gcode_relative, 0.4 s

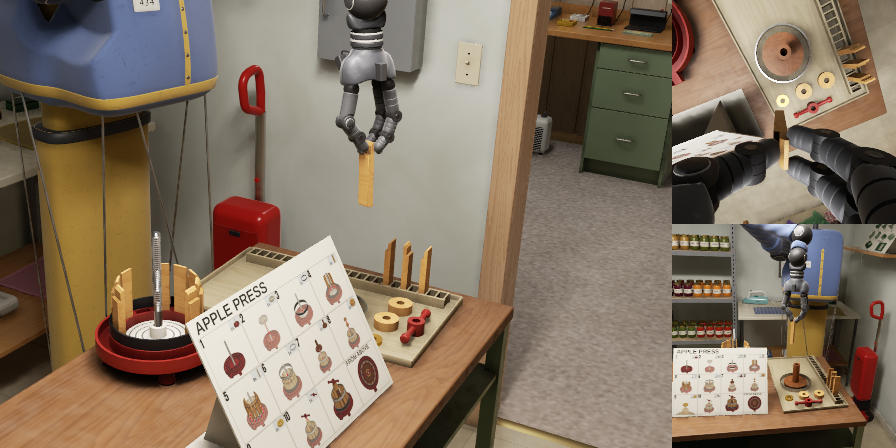R 860 -111 416, 9 1 -100, 25 97 3, 3, tips 0 -13 176, 15 11 178, -15 12 178. Camera 1908 -1496 948, -58 72 -37, 77 64 5

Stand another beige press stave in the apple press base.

G91 G1 X-26.3 Y-104.2 Z2.1 A-0.1 B-1.7 C19.4 S0.4
